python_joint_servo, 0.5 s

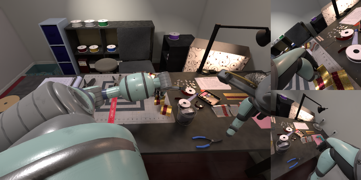R joints 96 11 -84 116 -119 102 -80, 450 60 311, 0 0 -100, 100 0 0, 96, tips 15 -12 123, 21 106 124, 4 106 125, -13 107 122. L joints 21 49 -25 109 17 -95 76, 519 408 85, -1 0 -100, -64 -77 1, 4, tips 15 -36 124, 21 -55 125, 4 -55 125, -13 -50 122. Torso joints 410. Camera 98 68 611, 43 60 -67, 81 -59 -1
right.servo_j([1.667, 0.197, -1.471, 2.026, -2.083, 1.785, -1.397])
right.gripper.move(0.096)
right.move_thumb(0.015, -0.012, 0.123)
right.move_index(0.021, 0.106, 0.124)
right.move_middle(0.004, 0.106, 0.125)
right.move_ring(-0.013, 0.107, 0.122)
left.servo_j([0.360, 0.847, -0.443, 1.894, 0.292, -1.653, 1.321])
left.gripper.move(0.004)
left.move_thumb(0.015, -0.036, 0.124)
left.move_index(0.021, -0.055, 0.125)
left.move_middle(0.004, -0.055, 0.125)
left.move_ring(-0.013, -0.050, 0.122)
torso.move(0.410)

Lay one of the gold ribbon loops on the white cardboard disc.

left.servo_j([0.411, 0.976, -0.379, 1.566, 0.497, -1.269, 0.989])
left.move_thumb(0.016, -0.037, 0.124)
left.move_index(0.021, -0.054, 0.125)
left.move_middle(0.004, -0.056, 0.125)
